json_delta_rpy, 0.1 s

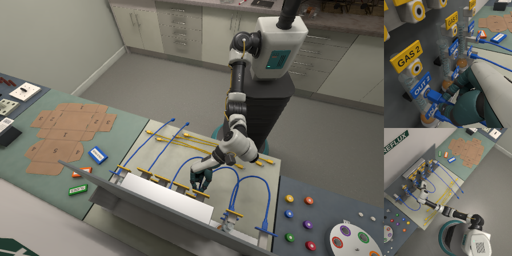R 681 -388 1024, 65 -10 -75, -14 -99 0, 0, tips 15 38 124, 16 57 125, 6 44 70, -10 40 61, -21 40 55. Base. Camera 860 -385 1679, -57 -5 -82, -3 100 -4

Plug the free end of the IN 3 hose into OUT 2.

{"arm": {"position": {"x": 2.8, "y": 0.3, "z": 0.0}, "thumb": {"thumb_x": -0.1, "thumb_y": -2.1, "thumb_z": 0.0}, "index": {"index_x": 0.0, "index_y": 2.0, "index_z": 1.0}, "middle": {"middle_x": 0.0, "middle_y": 0.1, "middle_z": -1.8}, "ring": {"ring_x": 0.0, "ring_y": 0.0, "ring_z": -1.6}}}
